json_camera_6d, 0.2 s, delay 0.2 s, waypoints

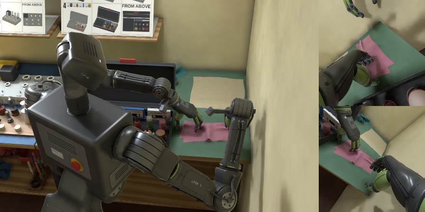R 266 93 1472, 4 77 64, 4 -64 77, 49, tips 14 15 125, 21 79 125, 4 79 126, -12 80 122, -28 82 110. L 120 94 1642, 5 78 62, -99 -5 14, 59, tips 15 -10 125, 21 -83 126, 4 -83 126, -13 -84 121, -27 -86 109. Base. Camera 1953, -4 -77 -63
{"right": {"position": [0.266, 0.093, 1.472], "rotation": [-0.998, 0.008, 0.055, 0.037, -0.637, 0.770], "gripper": 0.049, "thumb": [0.014, 0.015, 0.125], "index": [0.021, 0.079, 0.125], "middle": [0.004, 0.079, 0.126], "ring": [-0.012, 0.080, 0.122], "little": [-0.028, 0.082, 0.110]}, "left": {"position": [0.120, 0.094, 1.642], "rotation": [-0.139, 0.623, -0.770, -0.989, -0.050, 0.139], "gripper": 0.059, "thumb": [0.015, -0.010, 0.125], "index": [0.021, -0.083, 0.126], "middle": [0.004, -0.083, 0.126], "ring": [-0.013, -0.084, 0.121], "little": [-0.027, -0.086, 0.109]}, "base": [0.000, 0.000, 0.000]}

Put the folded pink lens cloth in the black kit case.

{"right": {"position": [0.266, 0.093, 1.472], "rotation": [-0.998, 0.005, 0.058, 0.042, -0.638, 0.769], "gripper": 0.049, "thumb": [0.015, 0.015, 0.125], "index": [0.021, 0.079, 0.125], "middle": [0.004, 0.079, 0.126], "ring": [-0.012, 0.079, 0.122], "little": [-0.028, 0.082, 0.110]}, "left": {"position": [0.120, 0.096, 1.643], "rotation": [-0.139, 0.626, -0.768, -0.988, -0.041, 0.146], "gripper": 0.059, "thumb": [0.015, -0.009, 0.125], "index": [0.021, -0.084, 0.126], "middle": [0.004, -0.083, 0.126], "ring": [-0.013, -0.085, 0.121], "little": [-0.027, -0.086, 0.109]}, "base": [0.000, -0.001, 0.000]}
